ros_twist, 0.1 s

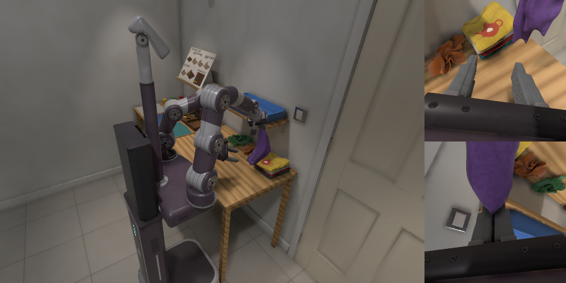R 520 -51 395, 66 20 -72, -61 71 -36, 7. L 447 58 172, 85 -28 -44, -48 -75 -46, 53. Base. Camera -328 -836 951, 48 72 -50, 84 -55 2

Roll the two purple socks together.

right_twist: {linear: {x: 0.000, y: -0.019, z: 0.066}, angular: {x: -0.14, y: -0.12, z: 0.12}}
right_gripper: {position: 0.007}
left_twist: {linear: {x: 0.017, y: -0.040, z: -0.002}, angular: {x: -0.46, y: -0.15, z: 0.04}}
left_gripper: {position: 0.053}
cmd_vel: {linear: {x: 0.000, y: 0.000}, angular: {z: 0.00}}
